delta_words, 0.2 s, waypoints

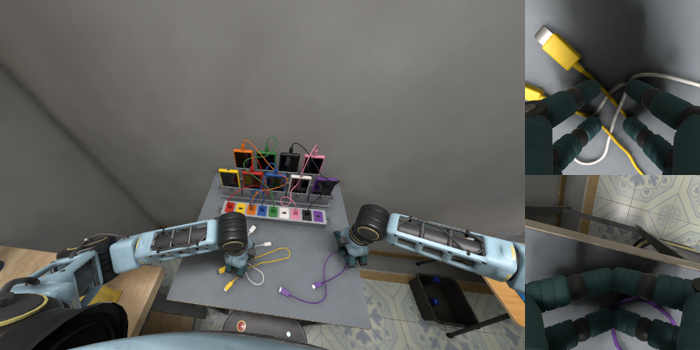R 284 620 204, 7 100 1, 15 0 -99, 0, tips 19 -5 107, 19 5 107, -19 6 108, -19 -6 108. L -68 603 170, 0 100 0, 32 0 95, 19, tips 19 18 131, 19 -18 131, -19 -18 131, -19 18 131. Base. Camera 622, 0 75 67, 100 0 0

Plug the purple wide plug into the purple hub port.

R down 1 open 14t500488503i500512502m500512501r500488501 L left 1 down 1 tipaway 0 close 1t500500500i500500500m500499501r500500500
